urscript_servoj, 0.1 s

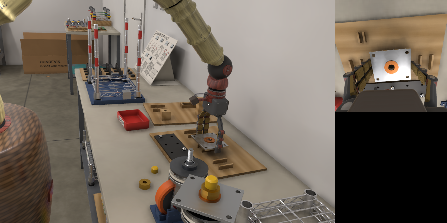R joints -19 49 25 62 0 44 10, 709 239 37, 0 0 -100, 15 -99 0, 110. Torso joints 247. Base. Camera 337 -684 542, 20 90 -38, 98 -19 7
servoj([-0.3363, 0.8514, 0.4350, 1.0851, 0.0044, 0.7655, 0.1806])
rq_move(42)
set_torso([0.247])
set_base([0.000, 0.000, 0.0000])

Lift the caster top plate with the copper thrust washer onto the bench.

servoj([-0.3357, 0.8733, 0.4378, 1.0731, 0.0023, 0.7546, 0.1816])
rq_move(59)
set_base([0.000, 0.000, -0.0001])
